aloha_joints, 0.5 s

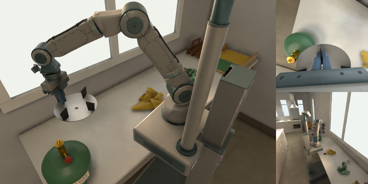R joints -50 28 -7 87 5 68 20, 433 384 1112, -4 -2 -100, 39 -92 0, 4. Torso joints 581. Base. Camera -226 645 1650, 51 -60 -62, -77 -64 -1
[-0.881, 0.489, -0.125, 1.523, 0.081, 1.179, 0.340, 0.03, 0.581, 0.000, 0.000, 0.000]

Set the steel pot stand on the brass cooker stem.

[-1.023, 0.660, -0.046, 1.239, 0.046, 1.288, 0.397, 0.00, 0.581, 0.000, 0.000, 0.000]
